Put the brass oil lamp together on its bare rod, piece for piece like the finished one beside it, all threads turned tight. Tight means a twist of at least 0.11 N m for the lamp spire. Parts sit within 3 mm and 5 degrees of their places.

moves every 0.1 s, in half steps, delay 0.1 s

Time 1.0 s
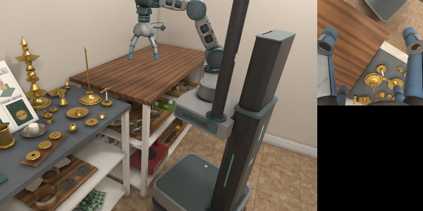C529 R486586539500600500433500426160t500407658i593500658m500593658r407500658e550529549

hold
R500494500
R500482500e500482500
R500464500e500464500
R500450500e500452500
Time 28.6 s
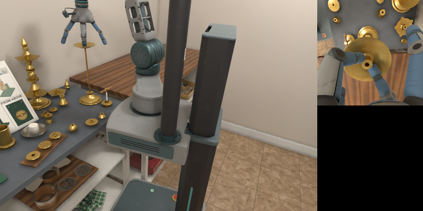C529 R413573532497600499475500597015t500473657i599500655m500507657r401500655e476506495

R501506498501500503500
R501514498502500505500
R504520502498500514500
R505524504489500526500
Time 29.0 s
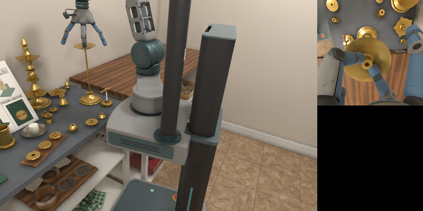C529 R412575532494600500475499597015t500473657i599500655m500507657r401500655e479506495

R507530503484500530500
R506536502481502531500
R504544502481502531500
R506550502482502534500
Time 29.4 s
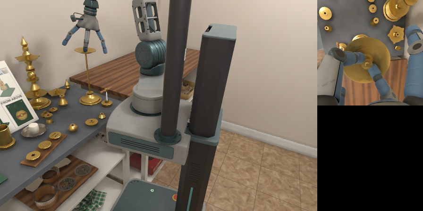C529 R413582533473596489476504597015t500473657i599500655m500507657r401500655e486506499

R506556502483502532500
R504562502484502530500
R502574501490502520500
R502586501
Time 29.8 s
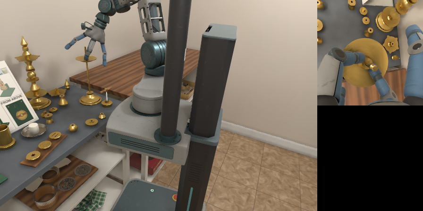C529 R413595533453586479476510596015t500473657i599500655m500507657r401500655e489508505

R500592500e482526534
R500590500
R500588500
R500590500
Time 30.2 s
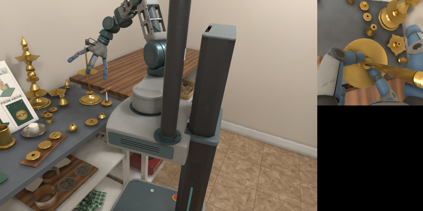C529 R413614533452585479476510596015t500473657i599500655m500507657r401500655e484514513

R500590500
R500584500
R500560500
R500534500
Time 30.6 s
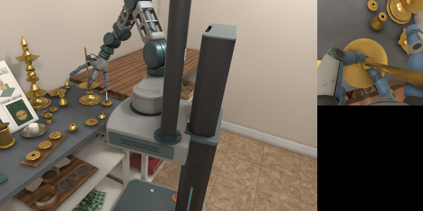C529 R413633533452585479476510596015t500473657i599500655m500507657r401500655e477522520

R500514500
R500506500
hold
Rt500516493i499500501m500478485r501500501
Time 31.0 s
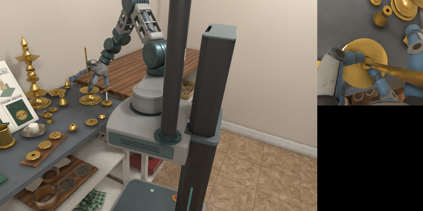C529 R413636533452585479476510596015t500473657i599500655m500507657r401500655e477523521

hold
hold
Rt500493499i499500500m500504500r501500500
Rt500495498
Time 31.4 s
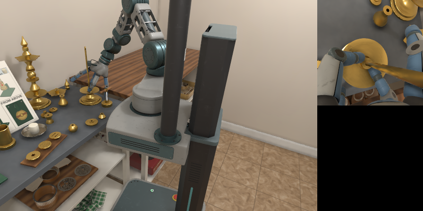C529 R413636533452585479476510597015t500473657i598500656m500507657r402500656e477523521

Rt500495498
Rt500492499m500504500
Rt500488501m500504500
Rt500489502m500504500
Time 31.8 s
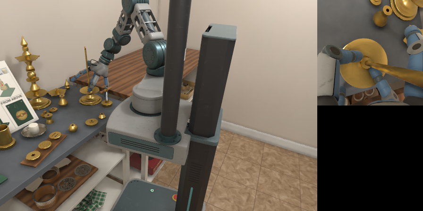C529 R413636533452585479476510597028t500463655i597500656m500511657r403500656e477523521

Rt500494502m500504500
Rm500504500
Rm500504500
Rm500504500
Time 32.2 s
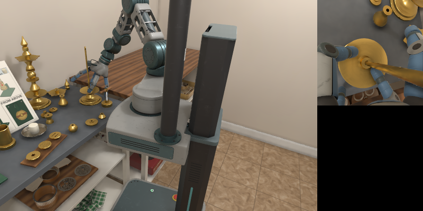C529 R413636533452585479476510596041t500455657i597500656m500516657r403500656e477523521

Rm500504500
Rm500504500
Rm500505500
R504490502m500505500
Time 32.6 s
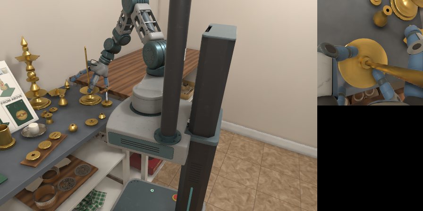C529 R413636533452585479476510596046t500455657i597500656m500521657r403500656e477523521

R509478506m500506501
R510458508m500506501
R507438509m500503501
R499416508m500501500
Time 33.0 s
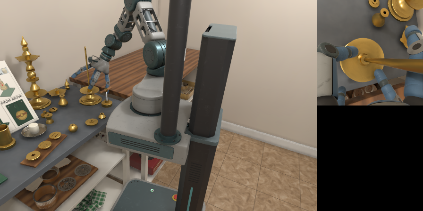C529 R415627534452585479476510597053t500455657i597500656m500527658r403500656e481519518

R491400505
R483392500499498497500m500499500e525468460
R477392493e519474463
R473396487500500494500
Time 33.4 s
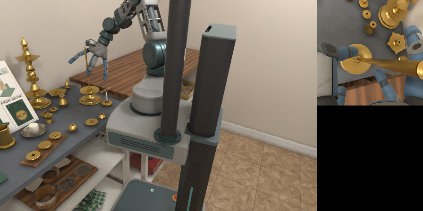C529 R412605534453586479476510596052t500455657i597500656m500526658r403500656e486511510

R464402481500506489500
R457418472497518481500
R453438466493532474500
R450466463491544468500
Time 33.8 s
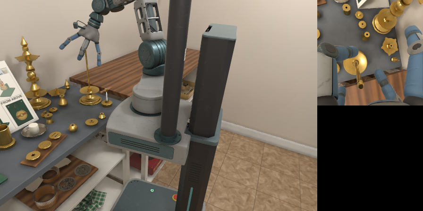C529 R404587529462591483490515598052t500455657i597500656m500526658r403500656e482507501

R449490460491554468500
R454514460490560470500
R459530464493562474500
R463544470495562474500
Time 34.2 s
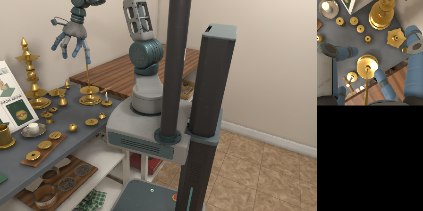C529 R395589521477597489535519592052t500455657i597500656m500526658r403500656e470507496

R466550473497562475500
R470552477501564477500e442514489
R476554479503564477500
R479558483503564482500
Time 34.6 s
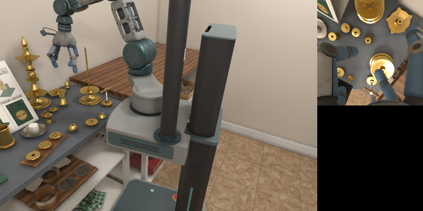C529 R389600516492600495575509565052t500455657i597500656m500526658r403500656e457510494

R478562485504564484500
R482570486505562489500
R486576488503558493500
R490576492502542496500
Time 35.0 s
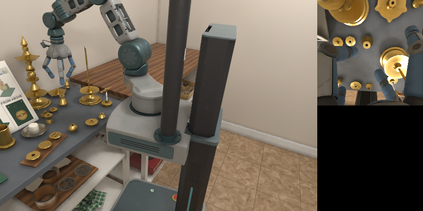C529 R385615513500600499597500525052t500455657i597500656m500526658r403500656e444514493

R491570494502524501500
R497556497
R500538500
R500518500500500500500
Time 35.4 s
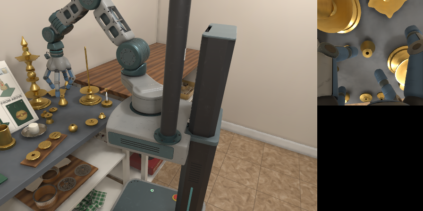C529 R384628512500600500599500514052t500455657i597500656m500526658r403500656e438518493

hold
R500500500
hold
R500504500t500504501i527500482m500495500r473500482
R500520500
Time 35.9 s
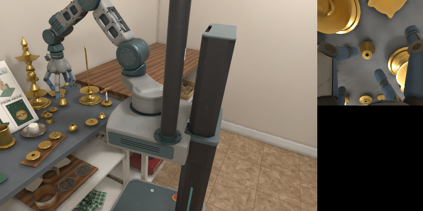C529 R384628513500600500599500514051t500455657i598500656m500526658r402500656e438519494

R501540498t500505500m500495500
R500546500t500506500m500495500
R500542500t500506500m500495500
R500532500t500505500m500495500
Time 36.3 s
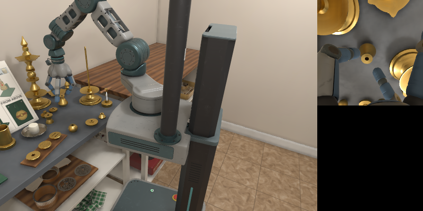C529 R384636512500600500599500514038t500462658i623500639m500520658r377500639e433523495

R500522500t500506500m500495500
R500512500t500506500m500495500
R500506500t500506500m500494500
Rt500506500m500494500
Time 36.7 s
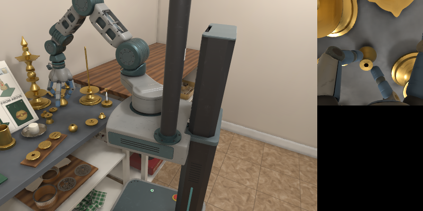C529 R384641513500600500599500514025t500469658i624500638m500514658r376500638e432524495

Rt500506500m500494500
Rt500500499m500494500
Rt500504498i499500501m500494497r501500501
Rt500510495i495500505m500487491r505500505
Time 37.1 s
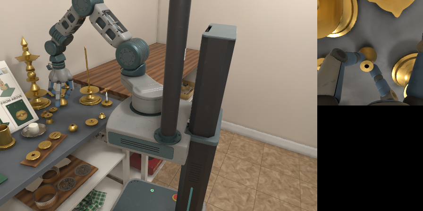C529 R384641512500600500599500514017t500472658i624500638m500508658r376500638e432524495

Rt500517492i493500506m500480485r507500506
Ri493500506m500480485r507500506
Ri493500505m500479486r507500505
Ri493500505r507500505
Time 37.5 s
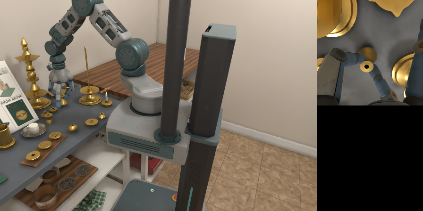C529 R384641512500600500599500514012t500475656i617500644m500507656r383500644e432524495

Ri493500505r507500505
Ri493500505m500479486r507500505
Ri493500505r507500505
Rt500514494i493500504r507500504
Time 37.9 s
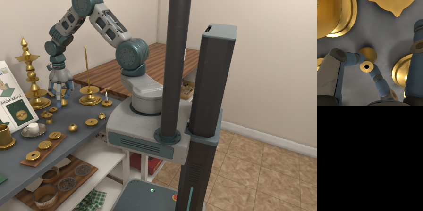C529 R384641512500600500599500514012t500475656i609500650m500507656r391500650e432524495

Ri497500502r504500502
R501496498
R501494498i498500501r503500501
Ri499500500r504500502
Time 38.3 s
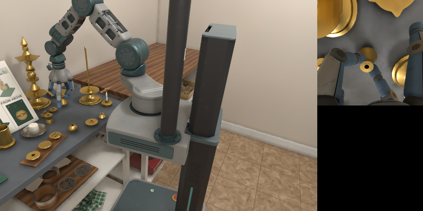C529 R384641512500600500599500514012t500475656i605500653m500507656r397500653e432524495

hold
R500498500i498500501r504500502
Ri496500502
R500490500
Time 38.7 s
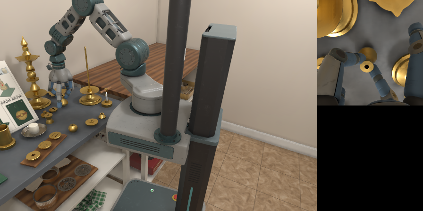C529 R384641512500600500599500514012t500475656i602500654m500507656r401500655e432524495

R502474501e520492499
R505454504
R511434511i498500501
R519414512
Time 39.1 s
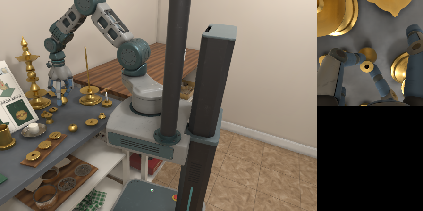C529 R385634513500600500599500514012t500475656i599500655m500507656r402500656e437520495

R526400515
R532390513
R533388509
R533388503
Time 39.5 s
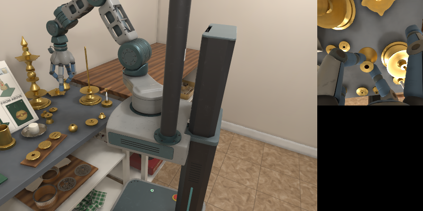C529 R390613516500600500599500514012t500475656i598500656m500507656r402500656e451511492

R537390500
R541392499
R546392499e563482489
R550394503
